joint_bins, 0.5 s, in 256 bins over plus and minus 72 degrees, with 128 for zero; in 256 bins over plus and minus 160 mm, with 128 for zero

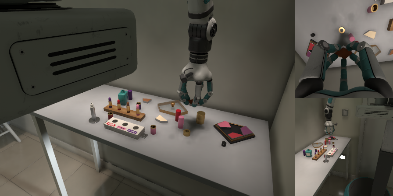R joints 2 53 103 1 24 -40, 564 -11 128, -1 1 -100, 79 61 0, 35, tips 0 -26 146, 24 -8 146, 15 20 146, -15 21 146, -24 -8 146. Torso joints 887. Base. Camera -13 -269 454, 68 57 -46, 63 -77 -1

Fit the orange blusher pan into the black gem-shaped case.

148 144 98 127 142 143 51 128 128 128 128 128 128 128 128 128 128 128 128 128 128 128 128 128 128 128
